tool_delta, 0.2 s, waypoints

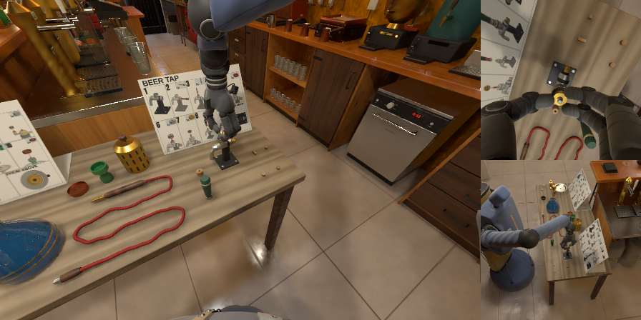R -68 401 529, 0 100 0, 71 0 -71, 12, tips 0 -22 158, 15 14 160, -15 12 160. Head 2 45. Camera 540, 0 71 71, 100 0 0

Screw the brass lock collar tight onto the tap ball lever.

R501499502499501552488t500505498i500495497m500496498
